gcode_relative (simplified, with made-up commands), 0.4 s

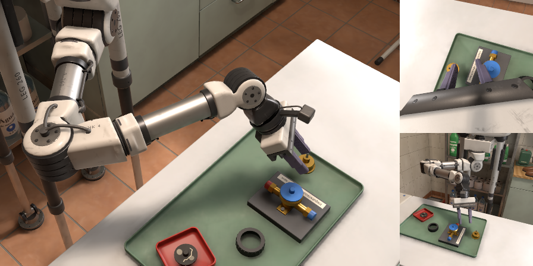R 761 101 106, 51 31 -80, 52 -85 0, 42. Camera 1067 -566 1010, -43 48 -76, 74 67 1

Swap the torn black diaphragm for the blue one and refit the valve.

G91 G1 X-18.2 Y52.3 Z-20.2 A0.2 B-0.8 C3.2 S52.1
